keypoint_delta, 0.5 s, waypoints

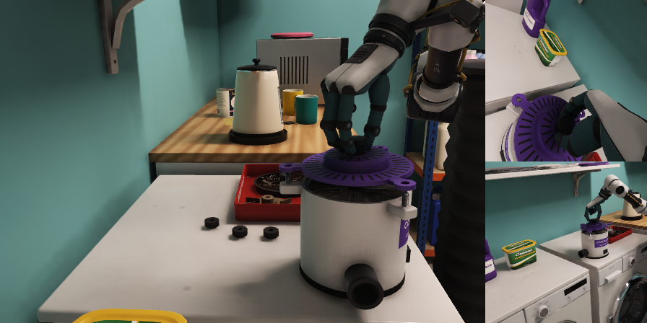R 158 148 584, 0 100 0, -88 0 -48, 21, tips 16 29 124, 24 66 125, 6 66 125, -10 43 56, -22 41 51. Base. Camera 354, -1 28 96, 100 3 0

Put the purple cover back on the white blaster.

R500512500487501493513501507t501512497i499494498m500494498r500500499l500500500 B500500500
